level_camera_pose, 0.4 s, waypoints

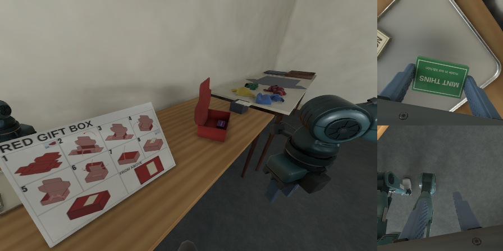R 220 305 176, 0 100 0, 96 0 27, 39. L -649 373 366, -17 99 3, 15 -1 99, 74. Base. Camera 1244, 0 53 85, 100 0 0
R555576294500600500596500527039 L338593341483599503515499599074 B500500500

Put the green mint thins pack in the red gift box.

L338586341483599503515499599071 B500500501
